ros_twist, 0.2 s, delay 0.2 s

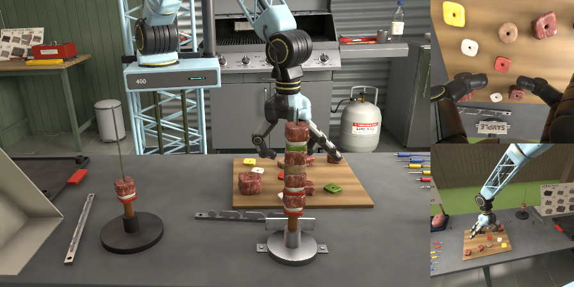R 634 377 876, 0 0 -100, 8 100 0, 47, tips 0 -36 158, 30 125 157, 0 34 160, -30 124 157. Base. Camera 1487 181 1278, -92 1 -38, 3 100 -5

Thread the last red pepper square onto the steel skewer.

twist: {linear: {x: -0.003, y: 0.004, z: -0.125}, angular: {x: 0.00, y: 0.00, z: -0.05}}
gripper: {position: 0.047}
thumb: {thumb_x: 0.000, thumb_y: 0.000, thumb_z: 0.000}
index: {index_x: 0.000, index_y: 0.000, index_z: 0.000}
middle: {middle_x: 0.000, middle_y: 0.000, middle_z: 0.000}
ring: {ring_x: 0.000, ring_y: 0.000, ring_z: 0.000}
cmd_vel: {linear: {x: 0.000, y: 0.000}, angular: {z: 0.00}}
